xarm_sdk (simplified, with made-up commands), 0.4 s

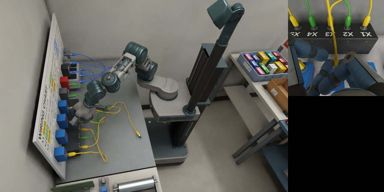R 610 261 1006, 43 4 -90, 57 76 30, 33, tips 0 -31 128, -24 0 98, 0 21 154, -21 0 154. Base. Camera 415 835 1916, -15 -62 -77, -99 12 10
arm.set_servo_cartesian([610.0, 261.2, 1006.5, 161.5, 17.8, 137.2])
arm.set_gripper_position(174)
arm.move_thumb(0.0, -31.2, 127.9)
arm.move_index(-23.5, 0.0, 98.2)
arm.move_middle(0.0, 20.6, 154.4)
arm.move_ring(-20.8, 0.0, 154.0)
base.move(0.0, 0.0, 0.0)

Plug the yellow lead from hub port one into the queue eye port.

arm.set_servo_cartesian([619.0, 261.7, 1005.2, 161.4, 17.8, 137.2])
arm.set_gripper_position(95)
arm.move_thumb(0.0, -31.3, 128.0)
arm.move_index(-23.4, 0.0, 98.4)
arm.move_middle(0.0, 9.8, 148.9)
arm.move_ring(-10.5, 0.0, 148.8)
